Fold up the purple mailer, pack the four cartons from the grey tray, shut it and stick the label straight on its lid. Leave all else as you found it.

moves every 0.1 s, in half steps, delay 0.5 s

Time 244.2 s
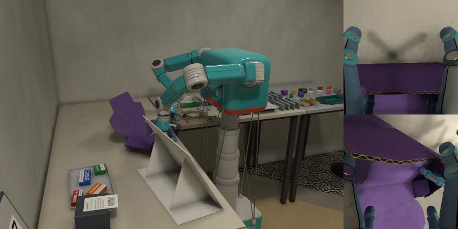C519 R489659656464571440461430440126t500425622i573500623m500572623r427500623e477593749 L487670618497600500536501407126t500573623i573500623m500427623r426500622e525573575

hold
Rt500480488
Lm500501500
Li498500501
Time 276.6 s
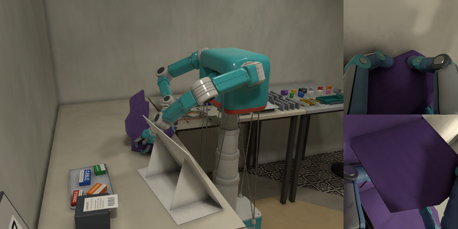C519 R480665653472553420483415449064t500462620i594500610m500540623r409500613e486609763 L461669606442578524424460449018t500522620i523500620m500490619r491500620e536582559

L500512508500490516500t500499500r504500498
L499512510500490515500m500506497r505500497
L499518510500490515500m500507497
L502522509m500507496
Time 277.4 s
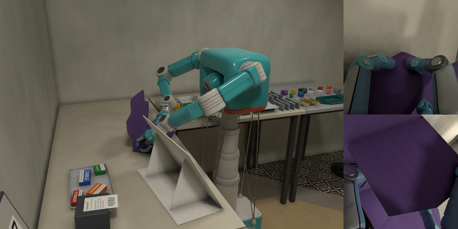C519 R480665653472554420483416449064t500462620i594500610m500540623r410500614e486608763 L460668606430568522433449447018t500519621i519500620m500488620r489500621e543593553

Lm500510495
L502526509t500501502i502500503m500497502r497500501
L502520507505490505500t500500502i501500503m500494503r495500502
L502510507506492502500t500499502i500500502m500494503r495500502
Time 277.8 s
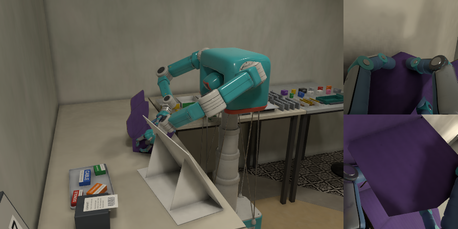C519 R480665653472554420483416449064t500462620i594500610m500540623r410500614e486608763 L460668606430567522433448447018t500519621i519500620m500488620r489500620e543593553

L500502506506496502500t500497501i496500501r496500502
L498494506506498500500t500500501i499500500m500499501r498500501
L492494506502500501500t500495498i492500497m500508497r508500497
L485498508499504502500t500489494i483500491m500518491r517500491
L481500509499506502500t500485491i478500487m500523487r522500487
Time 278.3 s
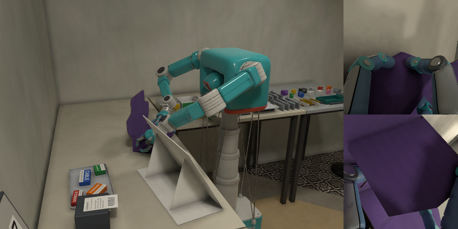C519 R480665653472554420483416449064t500462620i594500610m500540623r410500614e486608763 L461668606431569523432450446022t500519623i521500623m500484622r486500622e542592553

L480498513499508502500t500488493i482500490m500515492r516500491
L481496516499510502500m500511494r513500492
L483496516501510502500
L488496513502506501500i483501490r513501492
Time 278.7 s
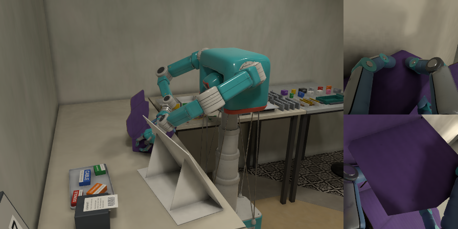C519 R480665653472554420483416449064t500462620i594500610m500540623r410500614e486608763 L460668606433569526430453446019t500517623i518500623m500484622r486500622e541590554

Li483501490m501511494r513501492
hold
Li482501490m501511494r513501492
Lt500492496i486501493m501508496r510501495
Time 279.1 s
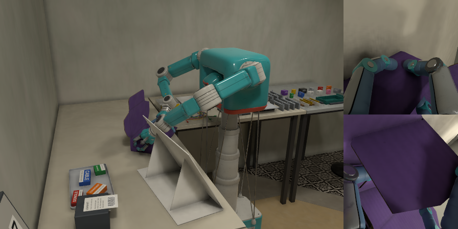C519 R479665653471553421482415450064t500463620i594500610m500540623r408500612e486609763 L456668608434569530427452451011t500514621i515500621m500490620r490500620e538588558

Lt500497499i495500498m500503499r503500499
Lt500501500i501500500m500499500r499500500
Lt500502500i502500500m500498500r498500500
L498498506t500503500i503500500m500497500r497500500
Lt500504500i504500500m500496500r496500500
Lt500509500i509500500m500488501r487500501
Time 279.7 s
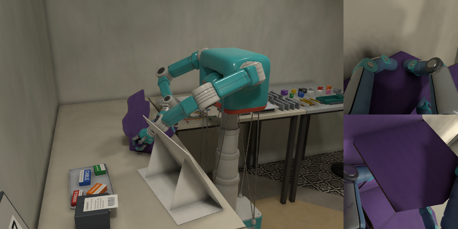C519 R479665653470553421482415450063t500463620i594500610m500540623r407500612e486609763 L455668608435569531427452452014t500516622i516500622m500489621r489500621e537587558

Lt500510501i510500501m500486502r486500502
Lt500509501m500485502r490500502
Lt500502501i502500501m500488502
L499500502498498499500
Lt500498500
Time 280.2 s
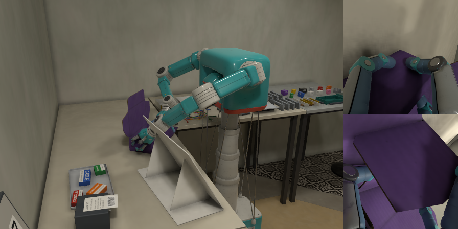C519 R479665653471553421482415450063t500463620i594500610m500540623r407500612e486609763 L455668609435569532426452452024t500521622i521500622m500483621r484500621e537587558

Lm500499501
L503496505494494492500m500501501
L507494504490490485500m500503500
L515492506487492478500m500504500r499500500
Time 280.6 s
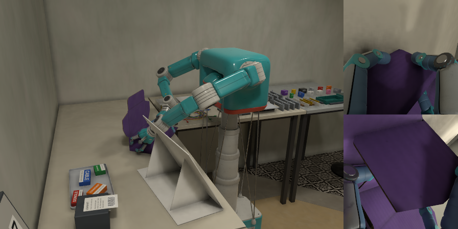C519 R479665653471553421482415450063t500463620i594500610m500540623r407500612e486609763 L455668609435568533426452453046t500528623i528500623m500468623r474500623e537587558

L524494504486494475500m500504499
L527494501486494475500m500504499
L528496495487496473500t500496499i495500499m500504499r504500499
Rr502500502 L528496495486496475500t500490497i489500496m500508498r510500497e472430571
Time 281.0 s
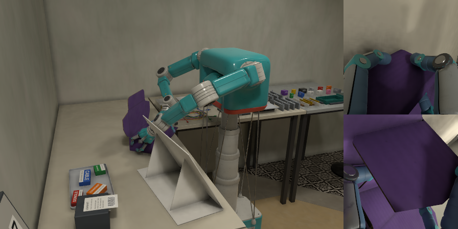C519 R479665653471553421482415450063t500463620i594500610m500540623r407500612e486609763 L456667609438573529425455452046t500527623i527500623m500468624r474500623e535582560

L526494495487496478500t500484494i482501493m500513495r516500494e484454552
L527498493491498481500t500482493i481501492m500515494r516500493e493476525
Rr501500501 L526498497494500486500t500488496i487502495m500507497r507500497e501488502
L520498503496502491500t500494498i494502498m500498501r499500501e501498498
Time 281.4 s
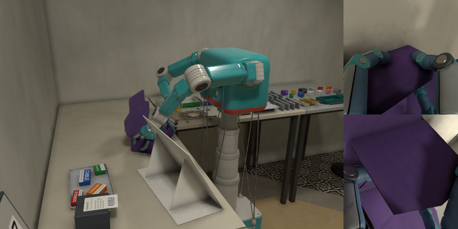C519 R480665653472553420483415450063t500463620i594500610m500540623r409500613e486609763 L461667608452585520419465454046t500531624i529500624m500471623r474500623e527566573

Lt500497500i499503500m500491504r495501503e499498502
Lt500497499i501503500r493501503
Lt500497499i502503500
Lt500497499i502502501r495500502
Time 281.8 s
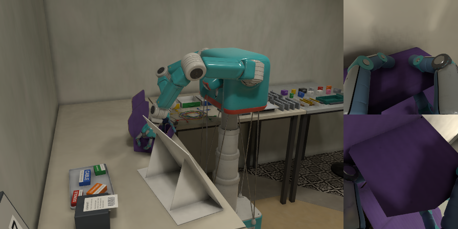C519 R480665653473553420483415450063t500463620i595500609m500540623r411500615e486609763 L466666605462592512416472454026t500523621i519500621m500483619r488500618e525560578

Lt500497499i502502501m500498500r496500502
Lt500497499i502501501r496500501
Lt500497499i501501500
Li501501500
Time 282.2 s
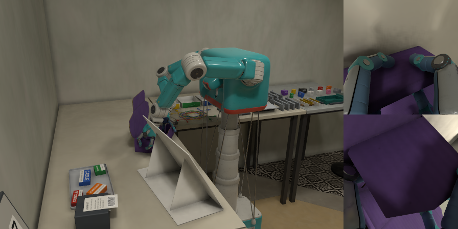C519 R480665653473553420483415449063t500463620i596500609m500540623r412500615e486609763 L467666605464592512415473454037t500526623i522500622m500475623r482500621e525559578

Lt500497499i501501500
Li500501500m500499500
L499498502501492498500t500489497i492501498m500505499r507500498
L498498499501478498500t500481493i481502492m500517494r518500492e498498508
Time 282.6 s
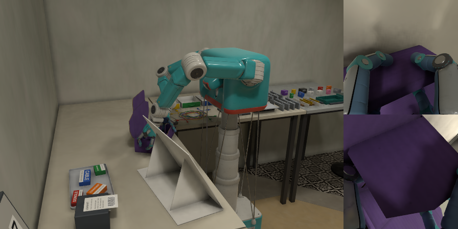C519 R480665653473553420483415449063t500463620i596500609m500540623r412500615e486608763 L467666605464593512415473454041t500528624i524500623m500474623r478500622e525559578

L497496497500478500500t500475487i472502484m499527486r527500484
L498496499i473502484m499525487e502504494
L499498504500498500500t500484491i475502485m500518489r516500491e503508490
L499498502t500486494i476502486m500513493e503508490
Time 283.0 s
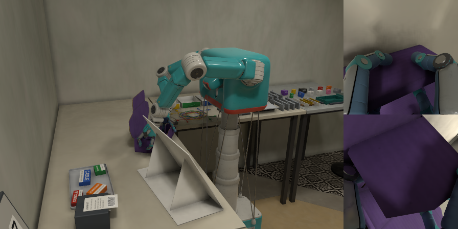C519 R480665653473553420483415449063t500463620i596500609m500540623r411500615e486609763 L467667605464593511416474452041t500528624i524500623m500474623r478500622e525559578

L495496505500502500500i476502486e504512487
L486496506502506501500t500486493i476502485m500514492r516500491
L481496509502510501500i476502484m500514491
Rr501500501 L478496511500512500500t500486491i476502484
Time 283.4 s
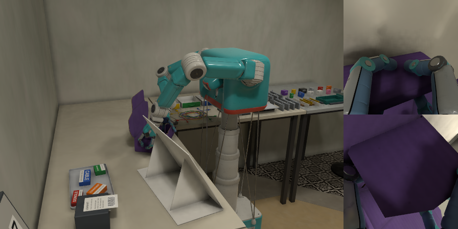C519 R480665653473553420483415449063t500463620i596500609m500540623r411500615e486609763 L467667604463593507421473444012t500515619i516500620m500490616r490500617e525560578

L478496513500512500500i476502484
L478498513500510500500i476503484m501515490r515501490
L478498513500512500500i476503485m501515490r515501490
L477496515502512501500t500486492i476503485m501515490r515501490
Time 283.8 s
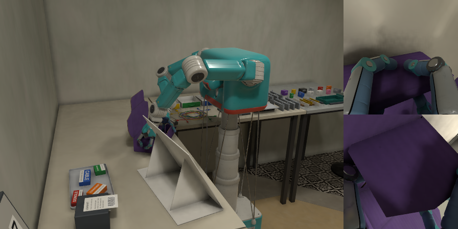C519 R480665653472553420483415449063t500463620i595500609m500540623r410500614e486609763 L465667604463593509419473447011t500515620i516500621m500490617r491500618e526563575

L484496512502508501500i476503485m501515490r515501491
Li476503484m501515489r515501490
L495494509i476503485m501516489r515501491
Li476503485m501516489r515501491
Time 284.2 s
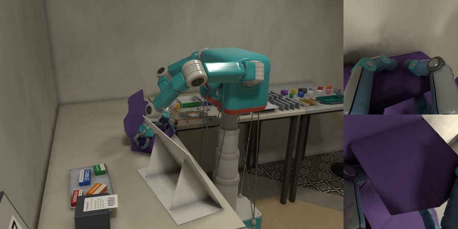C519 R479665653470553421482415450063t500464620i594500610m500540623r408500613e486609763 L460667606465593511415473454012t500515620i516500621m500490617r491500618e526568574

Lt500487492i477502485m501515489r514501491
L498494506502500499500t500493496i488502494m501508495r507501496
L501492504503498497500t500501500i500500501m500499500r499500500
L502490507504498495500t500502500i502500500m500498500r498500500
L502488507506500493500t500503500i503500500m500497500r497500500
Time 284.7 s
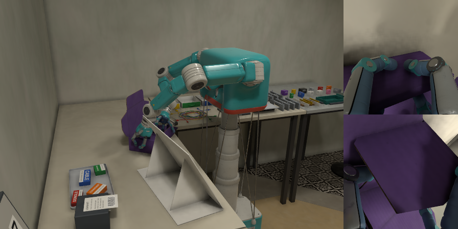C519 R479665653470553421482415450062t500464620i594500610m500540623r407500612e487610763 L459667607465593513414474457012t500515620i516500621m500490617r491500618e526570574

L500490508506502493500t500503500i503500499m500497500r497500500
L502490507504504493500t500509501i509500500m500488502r486500502
L502488509504504493500t500521501i520500500m500474504r472500503
L502490507504502493500t500531500i529500499m500462503r465500503
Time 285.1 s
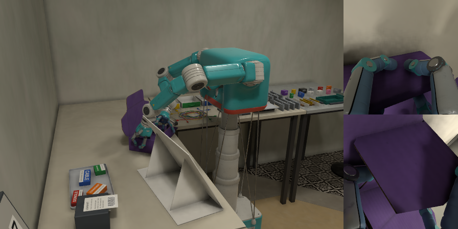C519 R479665653470553421482415450062t500464620i594500610m500540623r407500612e487610763 L459666607467593514414476456014t500517621i517500622m500489618r490500619e526571573

L501492504504502493500t500529498i528500498m500463500r476500502
L501492502504502493500t500518499i517500499m500471498r488500501
Rr503500503 L502492501504502493500t500499501i502500501m500482498
L499492502506502493500t500492502i494500502m500495500
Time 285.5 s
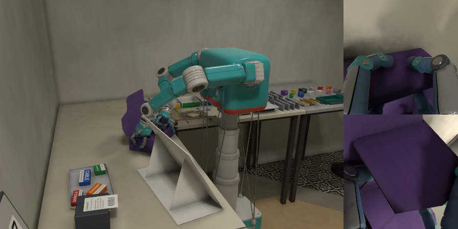C519 R479665653470553421482415450062t500464620i594500610m500540623r407500612e487610763 L459665608471594517412481456025t500523621i523500622m500484619r485500619e527572572

Rr503500502 L501492502504502493500t500491501m500511502
L501492504504502493500m500515502
L501492504504502493500t500491500i488500499m500517502r513500499
L501492504504502493500t500482498i475500496m500526500r526500495
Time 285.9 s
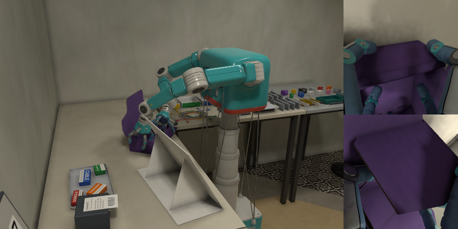C519 R479665653471553420482415450062t500464620i594500610m500540623r408500612e486609763 L460663609477595521411488457101t500556621i553500621m500442621r454500623e527574571

L501492504506502493500t500473495i466500490m500536495r535500489
L502490509506504493500t500476495i469500491r525500491
Rr506500505 L508490510t500486498i481500497m500526497r505500500
L516496511503502497500t500490499i483500497m500508498r501500503
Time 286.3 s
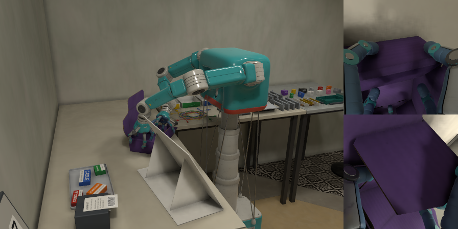C519 R479665653471553420482415450062t500464620i594500610m500540623r408500612e486609763 L460662610482595524410493458091t500549623i547500623m500445622r453500623e527576571

Rr505500504 L523498508t500493499i488500498m500495501r496500504
Rr502500502 L530500504t500495500i492500499m500492502r495500503
Rr501500501 L537502502t500498500i496500499m500490502r493500502
L537502500t500498500i500501500m500491502r493500502e512486478
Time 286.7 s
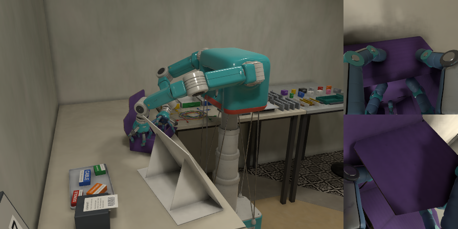C519 R479665653470553421482415450062t500464620i594500610m500540623r408500612e487610763 L460661609487596526409499459044t500532621i532500621m500475620r485500615e527577571

L531502502t500498500i502500501m499494501r493500502e508484488
Li503500501m499495501e504496495
Lt500495499m499496500r496500501
L506500508i502500500m499497500r497500501
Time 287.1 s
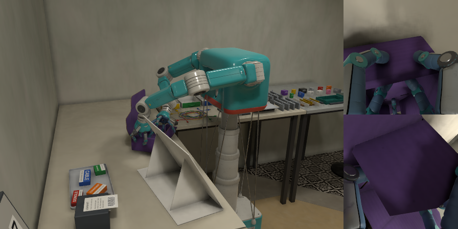C519 R480665654472553420483415450063t500464620i595500610m500540623r410500614e486609763 L464660608487595527409499458049t500534622i530500622m500471621r480500620e530575567

Lt500494499m499497500r497500501
Lt500494499
hold
hold
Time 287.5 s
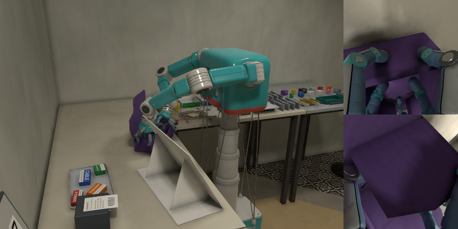C519 R480665653473553420483415449063t500464620i596500609m500540623r411500614e486609763 L468660607487595527409500458062t500539624i532500623m500464623r474500622e531573565

L501504502501488498500t500496500
L499506498501476498500t500499500
L501502498500482500500t500502500i501500500r499500500
L502500501t500504500i502500500m500498500r497500500
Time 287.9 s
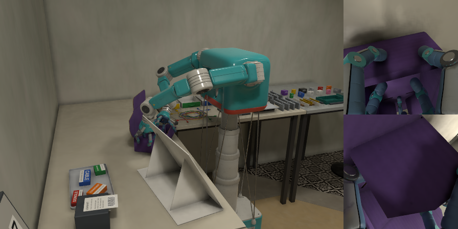C519 R480665653473553420483415449063t500464620i596500609m500540623r411500614e486609763 L468660607487595527409500458067t500541624i534500623m500461623r470500623e531573565

L501500504t500505500i503500500m500496500r496500500
Lt500506500i507500500m500494500r492500500
L501500504t500503500i509500500m500494500r487500500
Lt500501500i509500500
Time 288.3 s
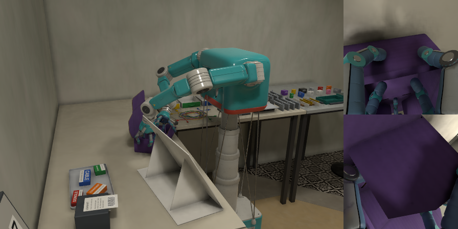C519 R480665653473553420483415449063t500463620i595500609m500540623r410500614e486609763 L468661607485595526414501449066t500539624i536500623m500460623r470500623e531572565

Li507500500
hold
Lt500498499i499500500
Li496500500m500504500r504500500
